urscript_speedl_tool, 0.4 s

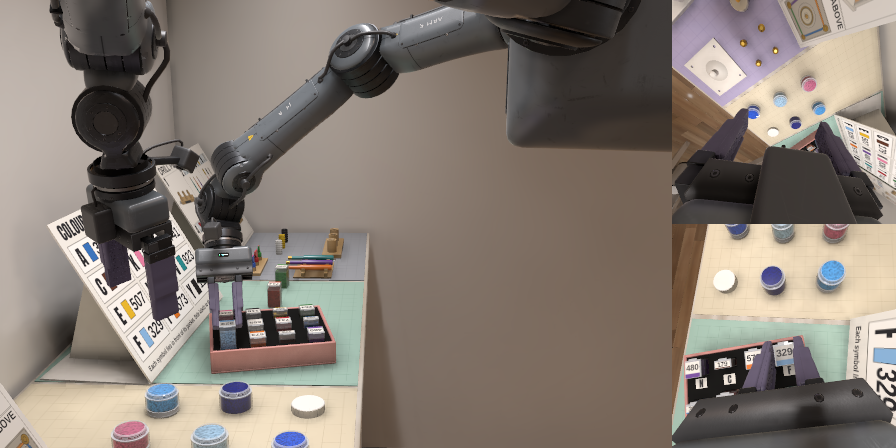R -188 448 1155, 9 84 -54, -99 0 -17, 27. L -226 268 792, 1 98 20, -69 -14 72, 94. Base. Camera 533, 0 24 97, 100 1 0

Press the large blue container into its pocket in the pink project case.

speedl(in_tool([-0.030, 0.000, 0.049, 0.00, 0.00, 0.00]), a=5) # right
rq_move(206) # right
speedl(in_tool([0.000, 0.000, 0.000, 0.00, 0.00, 0.00]), a=5) # left
rq_move(0) # left
set_base([0.000, 0.000, 0.000])
